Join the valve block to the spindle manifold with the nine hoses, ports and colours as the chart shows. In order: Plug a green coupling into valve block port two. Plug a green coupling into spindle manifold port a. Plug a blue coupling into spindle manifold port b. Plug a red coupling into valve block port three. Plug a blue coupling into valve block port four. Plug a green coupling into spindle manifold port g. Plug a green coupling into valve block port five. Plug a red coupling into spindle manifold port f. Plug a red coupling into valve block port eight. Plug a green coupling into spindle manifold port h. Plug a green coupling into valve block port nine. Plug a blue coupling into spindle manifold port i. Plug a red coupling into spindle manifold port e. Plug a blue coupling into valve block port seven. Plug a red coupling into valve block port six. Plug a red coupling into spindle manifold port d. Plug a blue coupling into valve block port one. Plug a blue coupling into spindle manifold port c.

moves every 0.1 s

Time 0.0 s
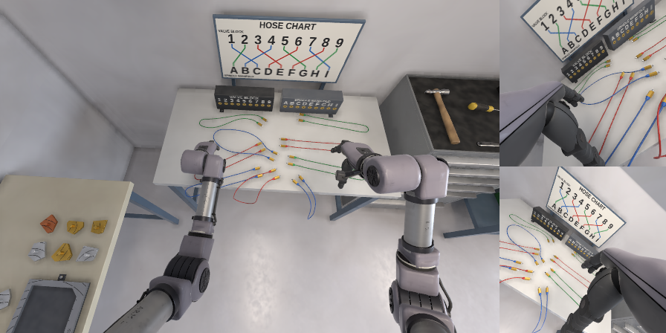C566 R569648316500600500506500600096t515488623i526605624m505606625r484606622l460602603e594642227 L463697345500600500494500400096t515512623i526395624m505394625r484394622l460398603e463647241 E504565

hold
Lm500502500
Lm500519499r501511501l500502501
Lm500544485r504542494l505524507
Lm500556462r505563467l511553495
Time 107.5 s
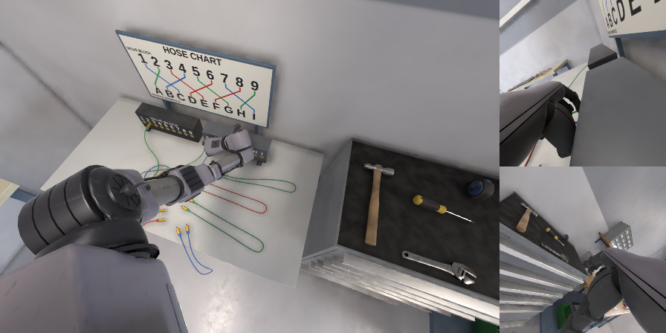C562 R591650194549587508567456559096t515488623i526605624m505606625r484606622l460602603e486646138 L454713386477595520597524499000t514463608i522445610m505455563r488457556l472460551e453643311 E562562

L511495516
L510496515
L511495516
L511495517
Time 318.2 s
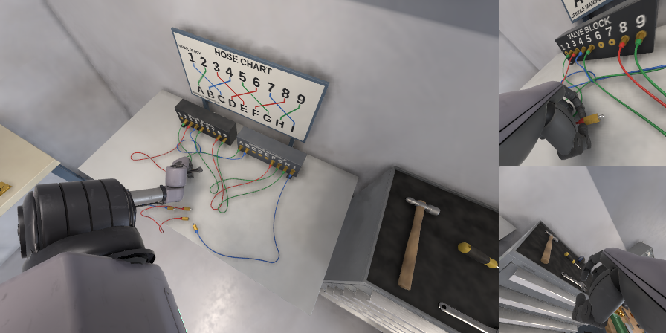C562 R592649198549587511564455562012t516527609i523566610m505544574r489540566l473537559e490645136 L430720360511599505538500408001t515467607i522445609m505457565r488459558l473461553e387627287 E559562

L508477500m500499498
L518475500t501496499i500504498r500499499l500499499
L525476500
L525482501t501495499i500505498r500499500
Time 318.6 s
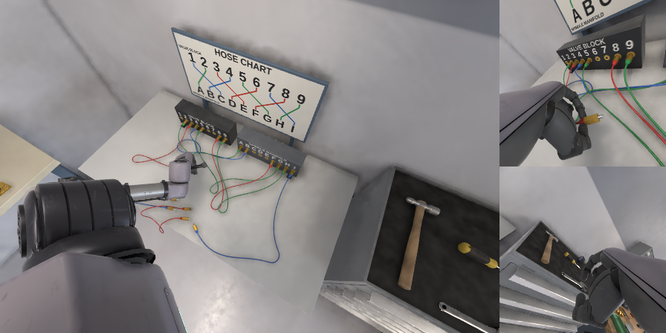C562 R592649198549587511564455562012t516527609i523566610m505544574r489540566l473537559e490645136 L437711360511599505538500408001t515467608i522445609m505456564r488458557l472461552e384623291 E559562

L518488500
L509494500i500504498
hold
hold
L500500500
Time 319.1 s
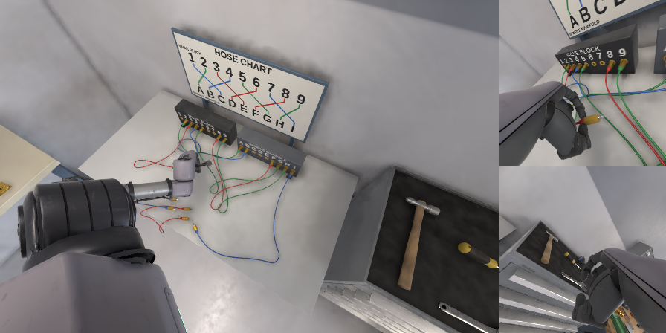C562 R592649198549587511564455562012t516527609i523566610m505544574r489540566l473537559e490645136 L441708360511599505538500408001t515466608i522445609m505456564r488457557l472460552e386624292 E559562

L501500499t501495498i500505498
L505500499499498499500t501494497i499506497
L511500497498495498500t501493497m500499499r500500499l500499499
L522501495496490497500i499507496
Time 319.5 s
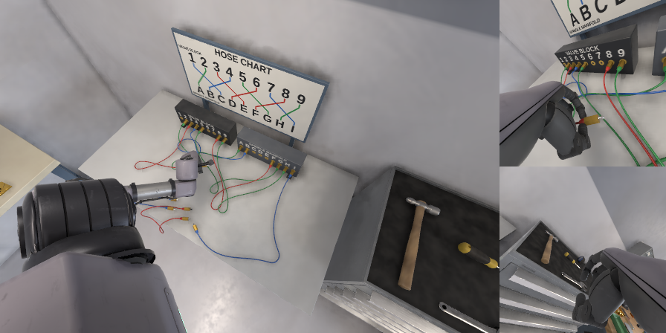C562 R592649198549587511564455562012t516527609i523566610m505544574r489540566l473537559e490645136 L444708360512599503543498410001t515466608i522446610m505455563r488457556l472460551e387626291 E559562

L533501491494485497500
L542501489492481496500t502492497
L546501488491479495500t502491496i499508495
L548502488491478495500t502492497i499507496
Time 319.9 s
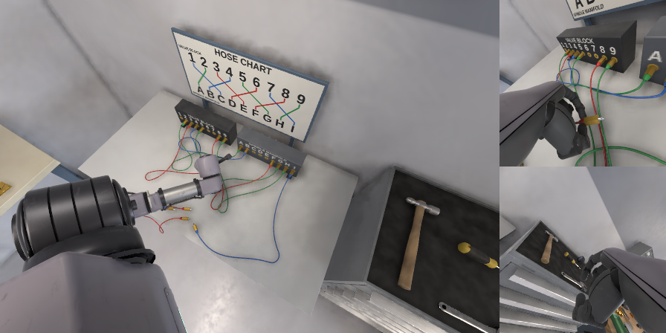C562 R592649198549586511564455562012t516527609i523566610m505544574r489540566l473537559e489645137 L462708355519598496565485426000t514466608i522446610m505455563r488457556l472459551e403639287 E559562

L548502487491478495500t502491496i499508495
L548502487491479495500t503493497i500507496
L548502487490478494500t503494498
L548502487490478494500
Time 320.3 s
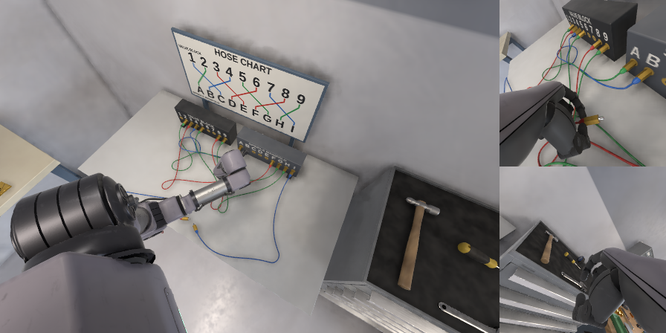C562 R592649198549586511564455562012t516527609i523566610m505544574r489540566l473537559e489646137 L479709350528596492581472448000t515466608i522446610m505455563r488457556l472459551e426649285 E559562

L549501488490477494500t502493497
L548502491491479495500t502493497
L542503496492483496500t502492497
L534505504494487497500t502493497
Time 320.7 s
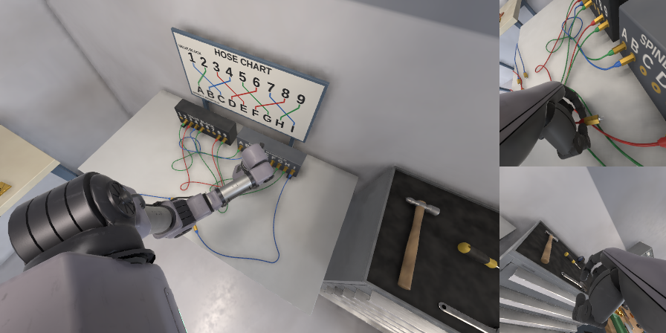C562 R592649198549586511564455562012t516527609i523566610m505544574r489540566l473537559e489646137 L501710346538592489590460481000t515466608i522446610m505455563r488457556l472459551e446651287 E559562

L526506512497492498500t502492497i499508496
L520505520499496499500t502490496i499509495
L516505523t503489495i499510494
L512503522t503488494i499512492
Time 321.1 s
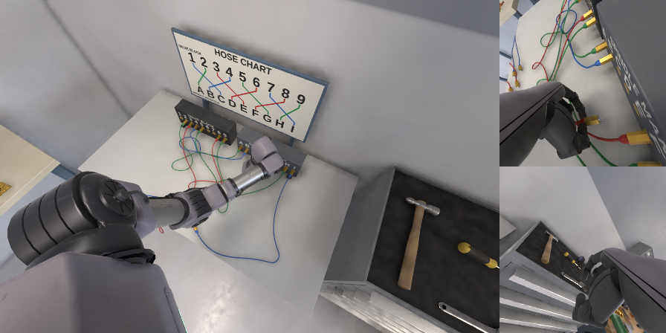C562 R592649198549586511564455562012t516527609i523566610m505544574r489540566l473537559e489645136 L509712353540591489590459487000t514465608i521446610m505455563r488457556l472459551e458648294 E559562

L509502518t504487493i499513491
L506501512t504486493
L504501507t503490496i499509495
L502500504t503494498i500506497r500499500
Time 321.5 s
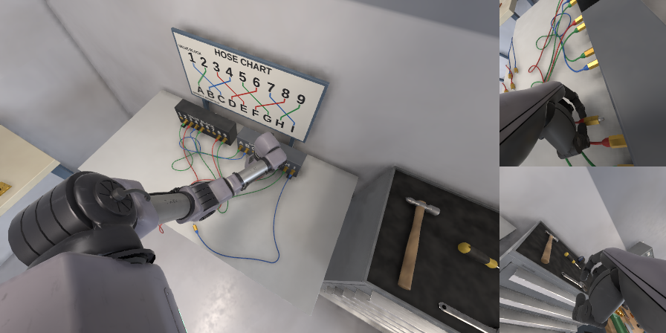C562 R592649198549586511564455562012t516527609i523566610m505544574r489540566l473537559e490645136 L512713358540591489590459486000t514465608i521446610m505455563r488457556l472459551e463645298 E559562

hold
hold
hold
L501500502500499500500
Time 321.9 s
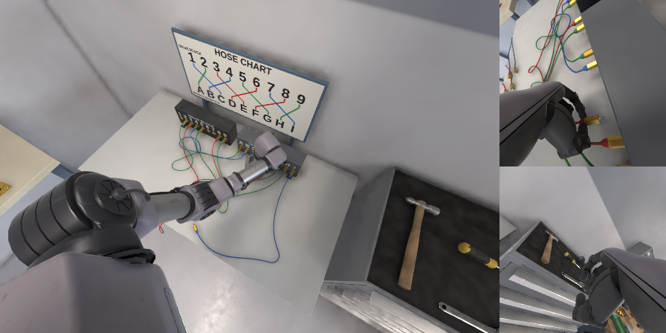C562 R592649198549587511564455562012t516527609i523566610m505544574r489540566l473537559e490645136 L512713359540591490590459486000t515466608i521446610m505455563r488456556l472459551e463645298 E559562

L502500504500498500500
L504499507500497500500
L505499509500497500500
L505499510
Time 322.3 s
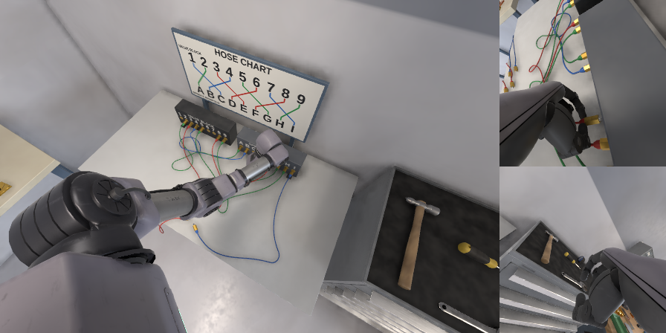C562 R592649198549586511564455562012t516527609i523566610m505544574r489540566l473537559e490645136 L513713362541591491591459490000t515466608i521446610m505455563r488456556l472459551e465643300 E559562

L505499509
L505499508
L505498508
L505498508t503493497i499507496
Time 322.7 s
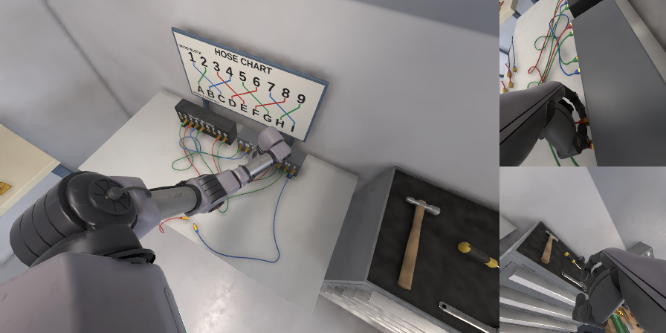C562 R592649198549587511564456562012t516527609i523566610m505544574r489540566l473537559e490645137 L515713364540591491591459490000t514465608i521446610m505455563r488456556l472459551e469641303 E559562

L505497508t504491496i499509494
Lt504490495i499510493
Lt505489495i499512493
Lt505488494i499513492
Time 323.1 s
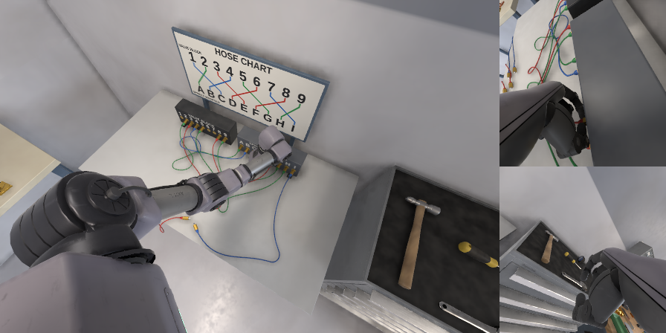C562 R592649198549587511565456562012t516527609i523566610m505544574r489540566l473537559e490645137 L515713365540591491591459490000t513464608i522446610m505455563r488456556l472459551e470640304 E559562

Lt506487494i499514491
L504497506501500500500t506485492i499516489
L504496507t506482490i498519486
L505496508t507481489i499520485
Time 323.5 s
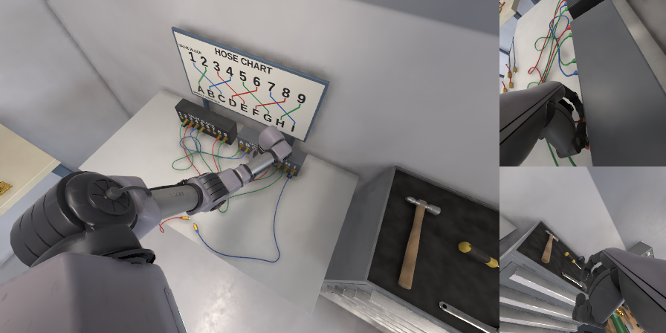C562 R592649198549587511564456562012t516527609i523566610m505544574r489540566l473537559e490645137 L515713365540591491591459490000t513463607i522446610m505455563r488456556l472459551e470640304 E559562

L507495510
L510494513
L512493515
L513492517t506482489
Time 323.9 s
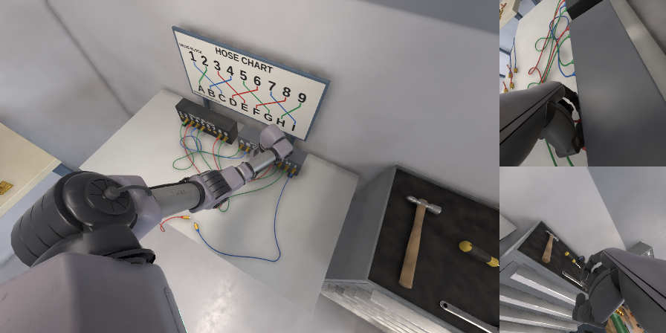C562 R594652196549587511565456562012t516527609i523566610m505544574r489540566l473537559e492648135 L519716365539592490591460490000t511462607i522445610m505455563r488456556l472459551e476642304 E559562

L513491517
L514490517
hold
hold
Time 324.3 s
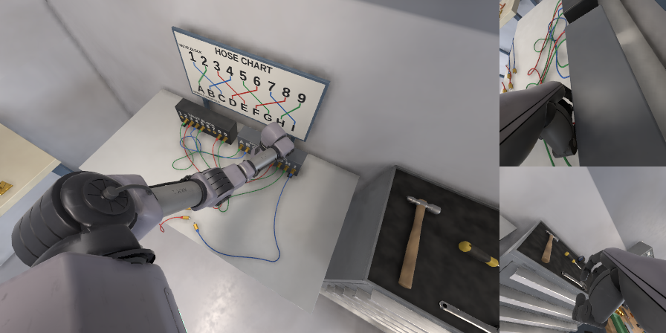C562 R592649198549587511565456562012t516527609i523566610m505544574r489540566l473537559e490645137 L517712368539591491591460491000t506461606i522445610m505455563r488456556l472459551e474637307 E559562

hold
L508494510
hold
L506495508
L504497505
L502499501
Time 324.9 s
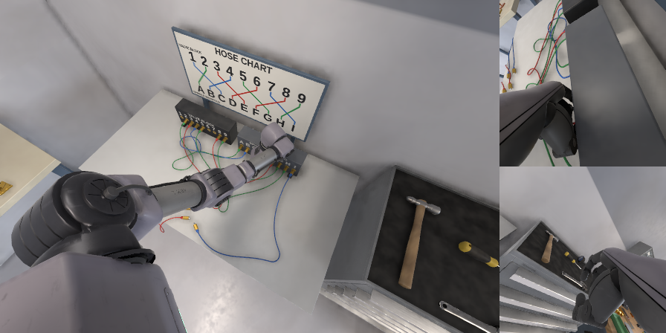C562 R592649198549587511565456562012t516527609i523566610m505544574r489540566l473537559e490645137 L517712368540591491591459491000t506461606i522445610m505455563r488456556l472459551e474638306 E559562

L499501497
L497503495
L497504494
L497504494
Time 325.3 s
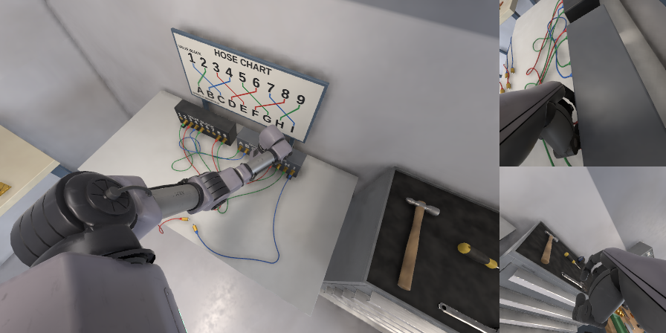C562 R592649198549586511564455562012t516527609i523566610m505544574r489540566l473537559e490645136 L516712367541591492591459490000t508462607i521446610m505455563r488456556l472459551e471640304 E559562

hold
hold
hold
L499502498t506486493i499515490
L500501499t502495498i500505497
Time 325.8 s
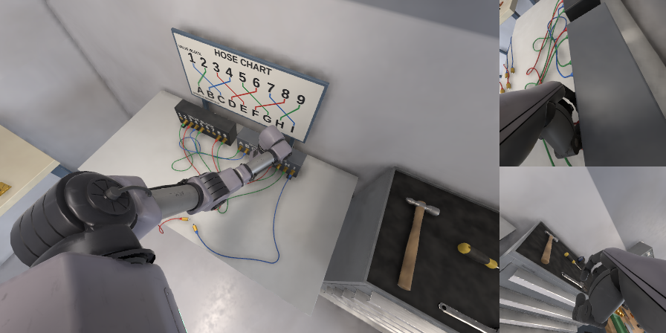C562 R592649198549586511564455562012t516527609i523566610m505544574r489540566l473537559e490645136 L516713367540591492591459490000t510463607i521446610m505455563r488456556l472459551e471640304 E559562

Lt500501500i500499500
hold
Lt501501500i500499500
Lt501501500i500499500
Lt500503500i500497500
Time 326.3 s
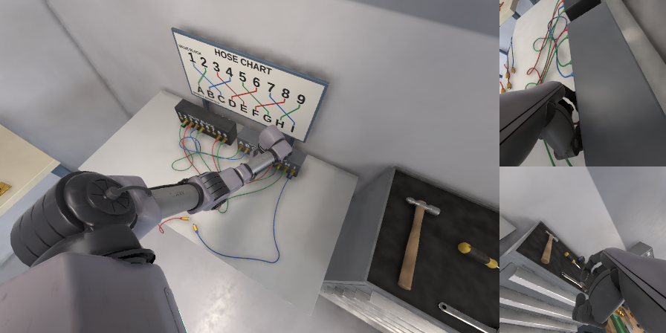C562 R592649198549587511564455562012t516527609i523566610m505544574r489540566l473537559e490645136 L516713367540591491591459490001t509465607i522444610m505455563r488456556l472459551e471640304 E559562

Lt502506500i501493499m500501503r500501503l500501502
L499499500t505506500i501493499m500502507r500501505l501502505
L498496500t505504501i500496500m500502507r500501505l501503505
L495491498t504499501m500501507r500501505l500502506
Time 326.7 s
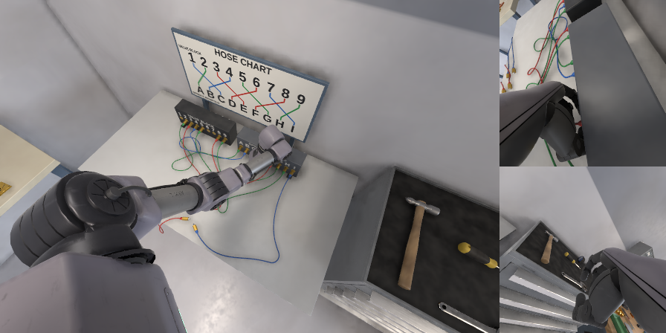C562 R592649198549587511564455562012t516527609i523566610m505544574r489540566l473537559e490645136 L516712366540591491591459490009t513471607i522437609m505457569r488458560l473462555e470640304 E559562

L493485495t502500501i500499500m500500505r500501504
L489479489501500502500t501502500i500497500r500502504l500500503
L487474482502500504500r500502503
L487472476504501507500t500502500m500500501r500501502
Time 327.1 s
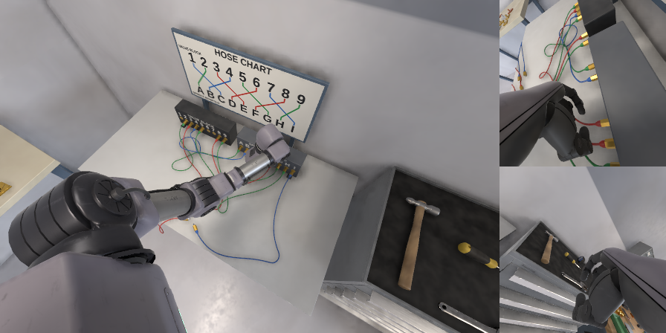C562 R592649198549587511564455562012t516527609i523566610m505544574r489540566l473537559e490645136 L511703361537593494592463489011t515472608i523435610m505457573r489460565l473462559e463644301 E559562

L488474473505502511500
L492480476506502512500
L496488484505501510500
L498494491503501507500
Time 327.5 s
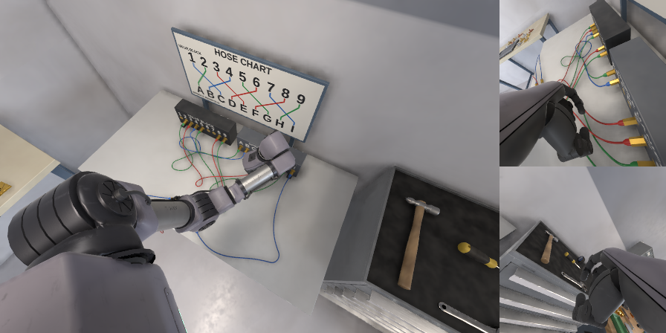C562 R592649198549587511564456562012t516527609i523566610m505544574r489540566l473537559e490645136 L507695353523597501596477485012t515473608i523434610m505457574r489460566l473462559e463648291 E559562

hold
L500499499
hold
hold
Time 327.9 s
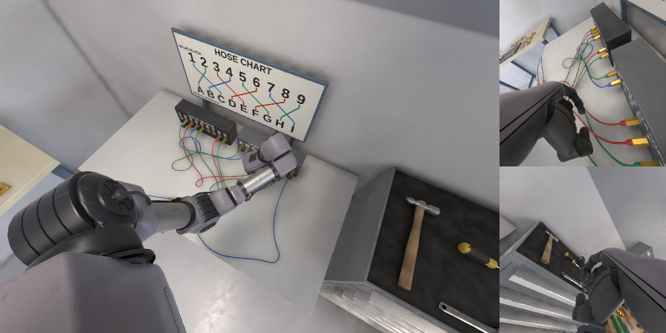C562 R592649198549587511564455562012t516527609i523566610m505544574r489540566l473537559e490645136 L507695352522598501596479484012t515473608i523434610m505457574r489460566l473462559e464648290 E559562

B499498504
B498493512
B497485524
B496476537
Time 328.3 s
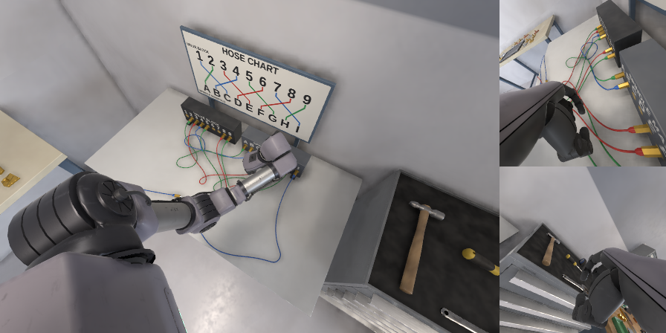C562 R590652196549587512564455563012t516527609i523566610m505544574r489540566l473537559e488648133 L503698349522598501597479485012t515473608i523434610m505457574r489460566l473462559e461651287 E559562

B495469548
B494462559
B493457568
B493453574
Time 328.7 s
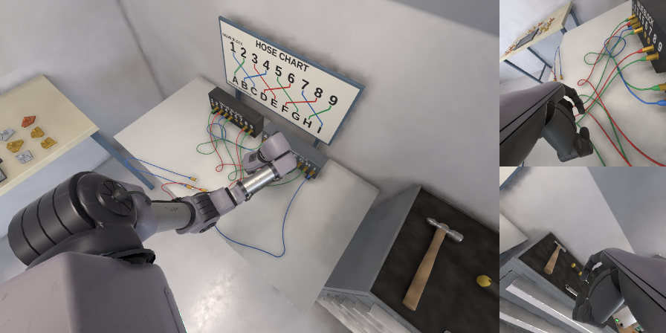C562 R593650196549587511564456562012t516527609i523566610m505544574r489540566l473537559e491646134 L507696350522598501596479484012t515473608i523434610m505457574r489460566l473462559e464649288 E559562

B492449579
B492448581
B492447583
B493447582
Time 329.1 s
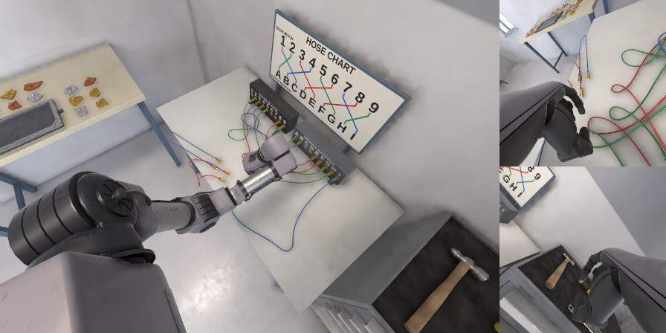C562 R594651200548587513562456564012t516527609i523566610m505544574r489540566l473537559e490648137 L503697351522598501597479488012t515473608i523434610m505457574r489460566l473462559e464650290 E559562

B493451576
B494454571
B494458566
B494464556
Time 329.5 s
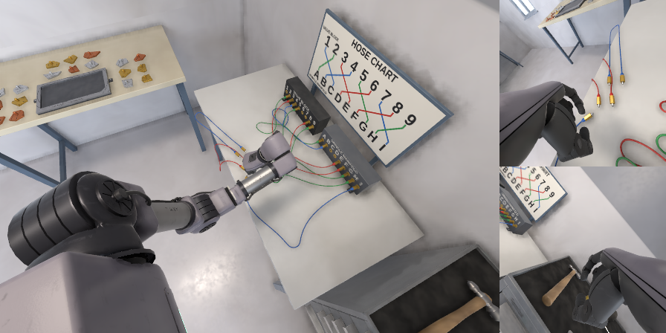C561 R592651199549587510565456561012t516527609i523566610m505544574r489540566l473537559e489648139 L509697354522598500596479483012t515473608i523434610m505457574r489460566l473462559e465650293 E559562

B495472545
B496480533
B497486523
hold
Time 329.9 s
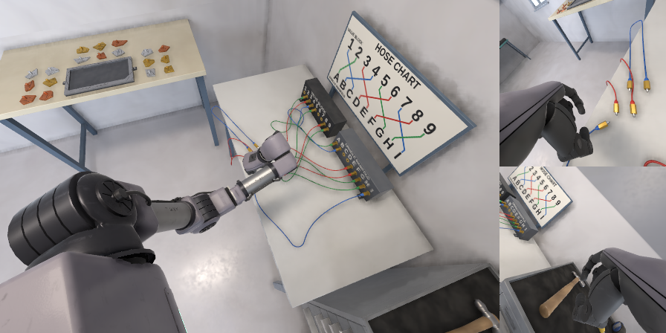C562 R594649198549587512564456563012t516527609i523566610m505544574r489540566l473537559e492646136 L508695352522598501596479485012t515473608i523434610m505457574r489460566l473462559e466648290 E559562

hold
hold
hold
hold
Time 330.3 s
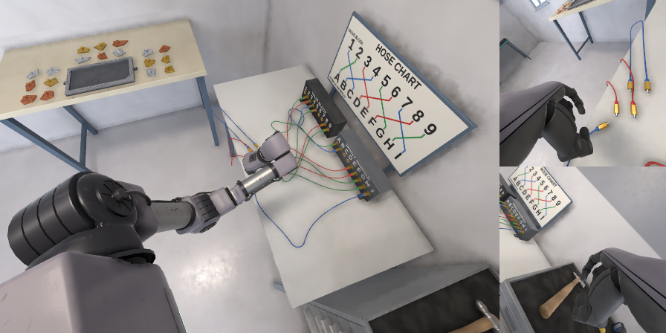C562 R594649198549587511564455562012t516527609i523566610m505544574r489540566l473537559e492646136 L509695352522598501596479484012t515473608i523434610m505457574r489460566l473462559e466648290 E559562

L501504496502501502500
L501509493503502505500
L501517487505503509500
L501522484507504511500
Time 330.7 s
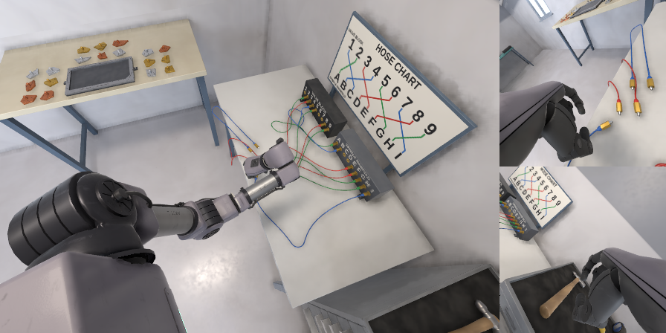C562 R594649198549587511564455562012t516527609i523566610m505544574r489540566l473537559e492646136 L509700349513599505597489480012t515473608i523434610m505457574r489460566l473462559e468648285 E559562

L500525484507504510500
L497526487506503508500
L495521494504502505500
L495516498
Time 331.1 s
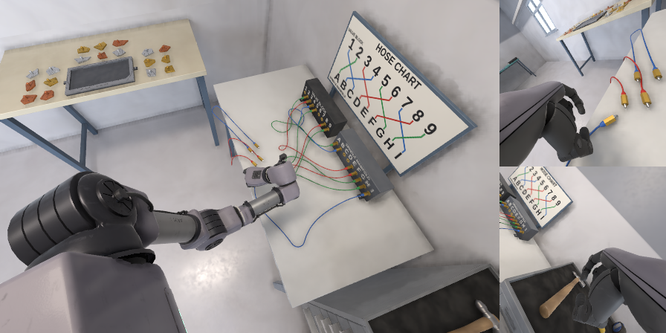C562 R594649198549587511564455562012t516527609i523566610m505544574r489540566l473537559e492646136 L507709344503599512597500476012t515473608i523434610m505457574r489460566l473462559e471649279 E559562

L496509501
L497506501
hold
hold
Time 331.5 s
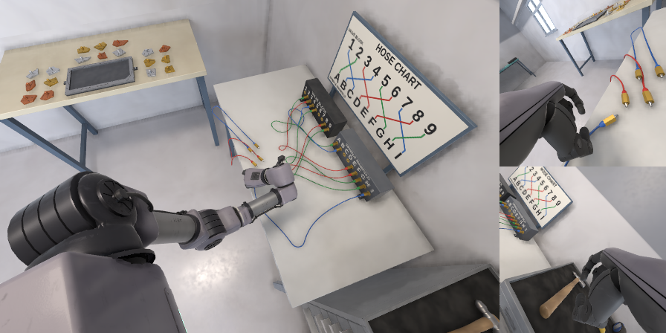C562 R594649198549587512564455562012t516527609i523566610m505544574r489540566l473537559e492646136 L506712345503599512597500476012t515473608i523434610m505457574r489460566l473462559e471649279 E559562

hold
hold
L500503503
L501508506
L502514510500499500500
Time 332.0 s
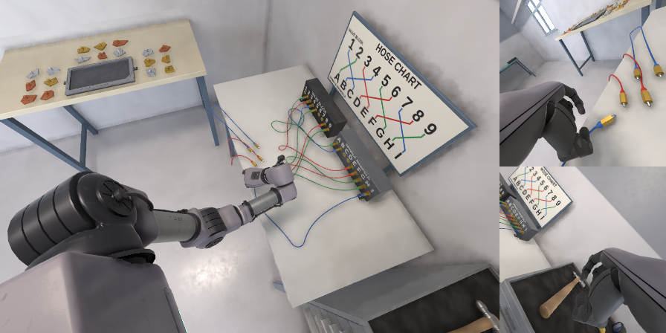C562 R594649198549587511564455562012t516527609i523566610m505544574r489540566l473537559e492646136 L506714346503599512597500476012t515473608i523434610m505457574r489460566l473462559e471649280 E559562

L504518512
L503518512
L502517510500500500500
L501513505
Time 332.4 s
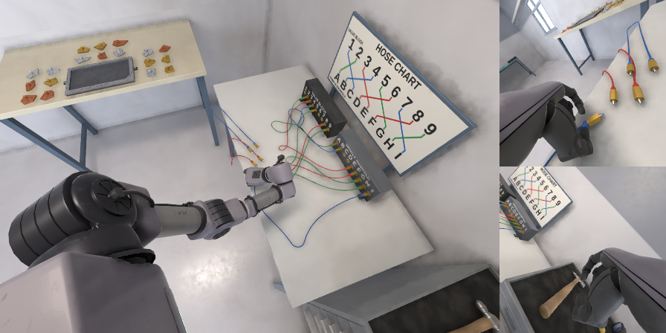C562 R594649198549586511564455562012t516527609i523566610m505544574r489540566l473537559e492646136 L507721350503599512597500477012t515473608i523434610m505457574r489460566l473462559e476646285 E559562

L501511502
L501507500
L500505500
hold
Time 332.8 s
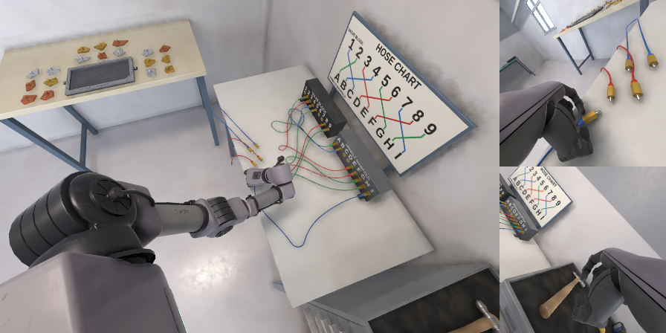C562 R594649198549587512564455562012t516527609i523566610m505544574r489540566l473537559e492646136 L508724351503599512597500477012t515473608i523435609m505457574r489460566l473462559e478645286 E559562

hold
Lt501498500i500502500
Lt500494500i499505500
hold
Lt500496500i500505500
Li499505500
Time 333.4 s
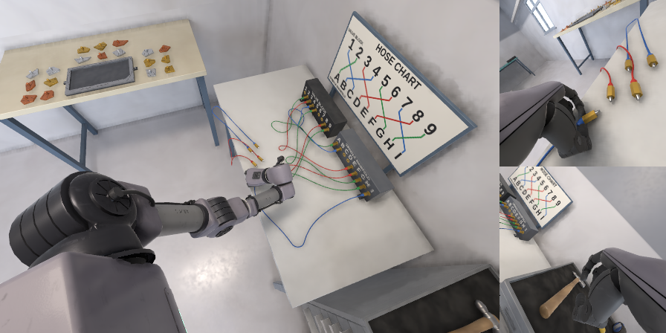C562 R594649198549587512564455562012t516527609i523566610m505544574r489540566l473537559e492646136 L508724351503599512597500477004t515467608i522440609m505457574r489460566l473462559e478645286 E559562

hold
Lt500502500i500501499
Lt501497498i500503497m500500498r500500498l500500498
Lt501493497i499506496m500500497r500500497
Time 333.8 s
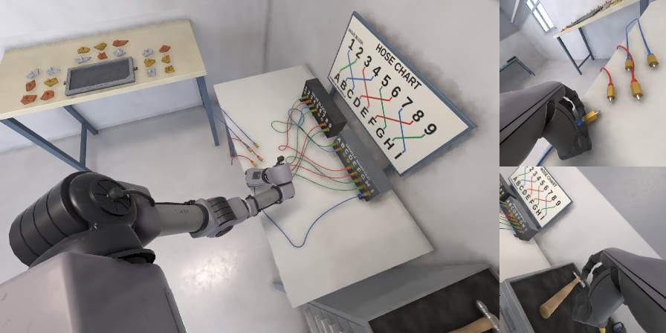C562 R594649198549587512564455562012t516527609i523566610m505544574r489540566l473537559e492646136 L508724351503599512597500477003t515468608i522442609m505457574r489460566l473462559e478645286 E559562

Lt501492497i499507496m500500497l500500497
Lt501491497i499508497m500500497r500500497
Lt501493498i499506498m500500497r500500497l500500498
Lt501496499i500503500m500500497l500500498
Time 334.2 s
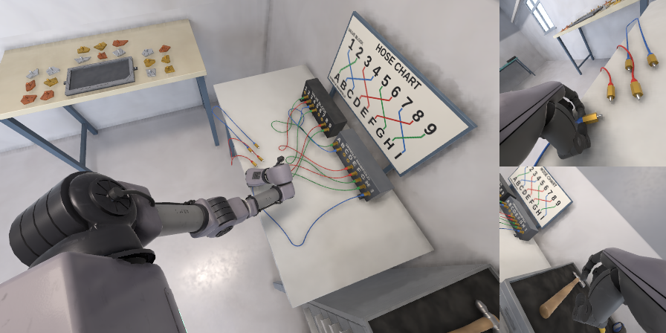C562 R594649198549587511564455562012t516527609i523566610m505544574r489540566l473537559e492646136 L508724351503599512597500477000t515465607i522445608m505457570r489460562l473462556e478645287 E559562

L500499500t501498500i500501500m500500497r500500497l500500498
L500497500m500500497l500499498
L500492500t501498499i500502499m500500497r500499497l500499498
L500487500t501496499i500504499
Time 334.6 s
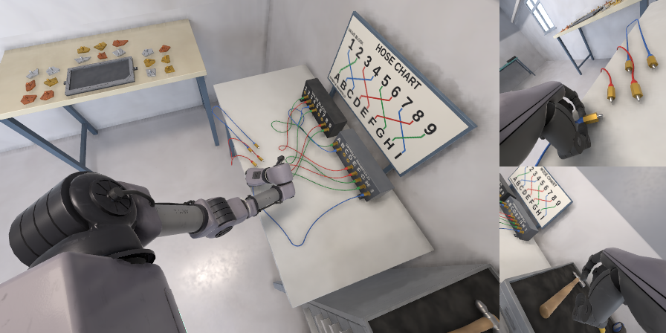C562 R594649198549587511564455562012t516527609i523566610m505544574r489540566l473537559e492646136 L508723351503599512597500477000t515466608i522443609m505457566r489460559l473462554e477645286 E559562

L503481500
L508477501m500499499r500499499l500499499
L519475502
L526476503
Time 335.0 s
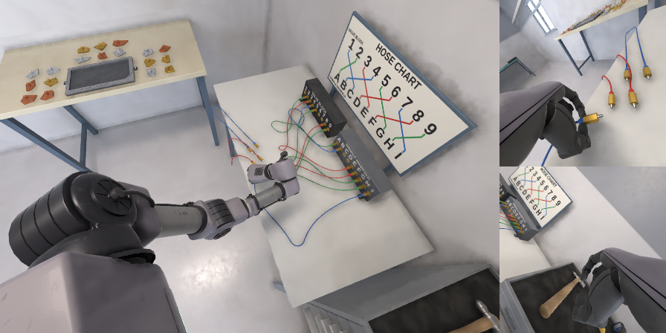C562 R594649198549587511564455562012t516527609i523566610m505544574r489540566l473537559e492646136 L511714351503599512597500477000t515465608i522444610m505456564r488458557l472461552e478645285 E559562

L526480503
L518487502
L508495501
hold
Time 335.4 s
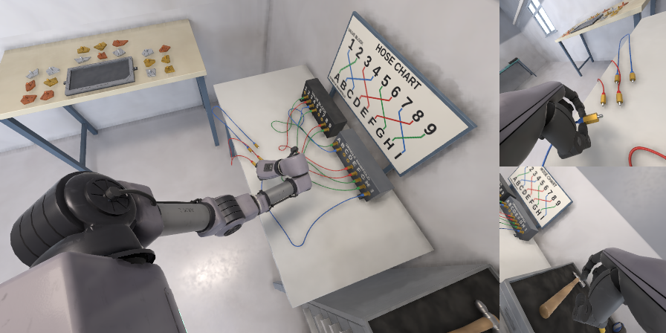C562 R594649198549586511564455562012t516527609i523566610m505544574r489540566l473537559e492646136 L519708352503599512597500477001t515465608i522444610m505456564r488458557l472461552e484642287 E559562

hold
L500499500
hold
L500500500 B500502498
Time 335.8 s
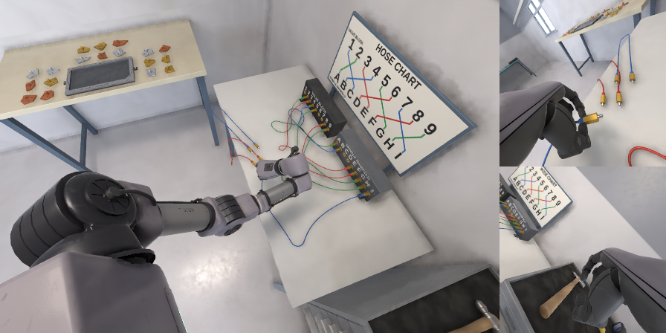C562 R594649198549587511564455562012t516527609i523566610m505544574r489540566l473537559e492646136 L519708352503599512597500477001t515465608i522444610m505456564r488458557l472461552e484642287 E559562

B498506492
B495512484
B493519475
B491527466
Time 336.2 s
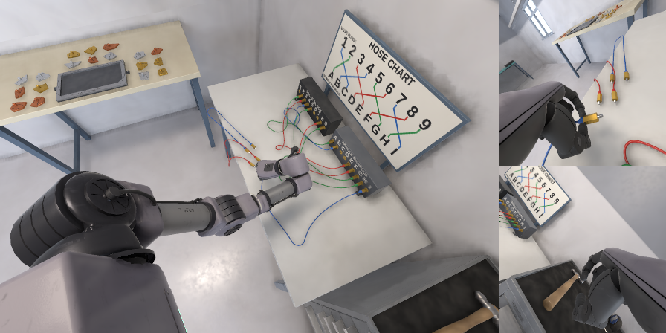C562 R588650195549587510567456560012t516527609i523566610m505544574r489540566l473537559e486647136 L519709352503599512596500473001t515465608i522444610m505456564r488458557l472461552e482643287 E559562

B489533458
B487539451
B485545443
B484550436
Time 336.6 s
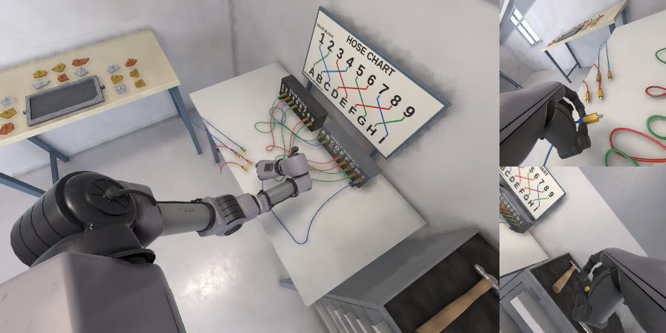C562 R590650198549587511566455561012t516527609i523566610m505544574r489540566l473537559e490647137 L518709353503599512597500474001t515465608i522444610m505456564r488458557l472461552e483643288 E559562

B483554431
B482558426
B481562422
B480564419
